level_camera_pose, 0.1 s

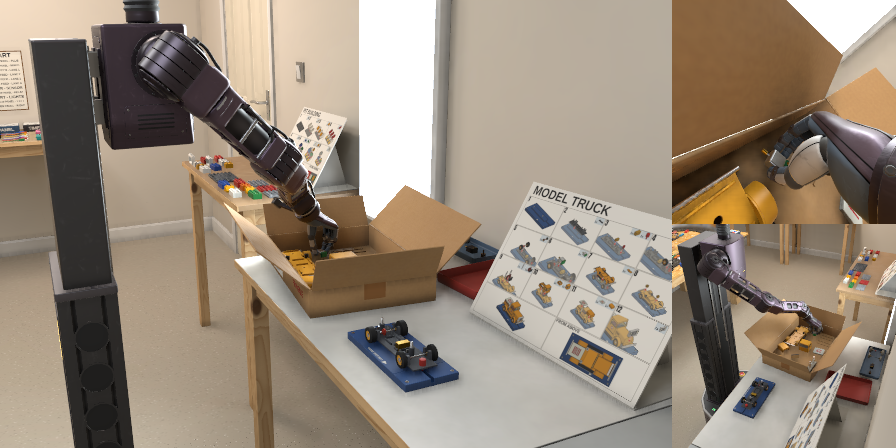R -44 554 1670, 0 100 0, 74 0 67, 18, tips 13 22 105, 20 52 105, 5 52 106, -8 34 56, -18 32 50. Base. Camera 575, 0 28 96, 100 1 0
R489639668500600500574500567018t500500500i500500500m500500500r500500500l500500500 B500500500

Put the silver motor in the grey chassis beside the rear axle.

R489639668500600500574500567001t501516496i499496498m500496498r500500498l501501499
